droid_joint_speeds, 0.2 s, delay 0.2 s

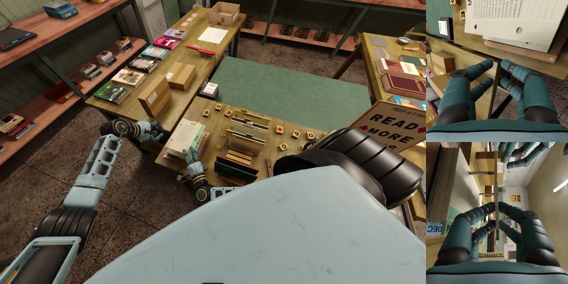R joints -4 14 -57 80 82 65 -63, 436 -83 120, 99 -11 -1, 1 0 100, 0, tips 18 -7 129, 19 6 130, -19 7 130, -19 -7 130. L joints 41 10 -43 62 -125 59 160, 596 3 148, 27 -54 -80, -63 52 -57, 11, tips 19 13 131, 19 -14 131, -19 -14 131, -19 14 131. Torso joints 916. Base. Head -30 60. Camera 111 -33 739, 43 -25 -87, -50 -87 0

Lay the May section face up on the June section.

[0.06, -0.10, 0.02, -0.13, 0.01, 0.01, 0.00, 1.00, 0.000, 0.000, 0.000, 0.000, 0.000, 0.000, 0.000, 0.000, 0.000, 0.000, 0.000, 0.000, 0.00, 0.00, 0.00, 0.00, 0.00, 0.00, 0.00, 0.90, 0.000, 0.000, 0.000, 0.000, 0.000, 0.000, 0.000, 0.000, 0.000, 0.000, 0.000, 0.000, 0.000, 0.000, 0.000, 0.00, 0.00, 0.00]
